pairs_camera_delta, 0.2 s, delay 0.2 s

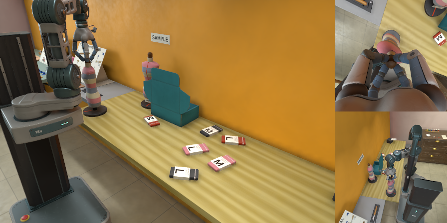R -434 -287 1308, 1 90 44, 39 40 -83, 22, tips 0 -21 156, 20 0 156, 0 21 156, -21 0 156. Base. Camera 634, -1 -90 -44

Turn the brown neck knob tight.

position x=+0 y=+0 z=-2 rotation rx=+0.0 ry=+8.2 rz=+4.0 grip=+8 thumb thumb_x=+0 thumb_y=-5 thumb_z=+0 index index_x=+5 index_y=+0 index_z=+0 middle middle_x=+0 middle_y=+5 middle_z=+0 ring ring_x=-5 ring_y=+0 ring_z=+0 | base forward=+0 left=+0 turn_left=+0.0
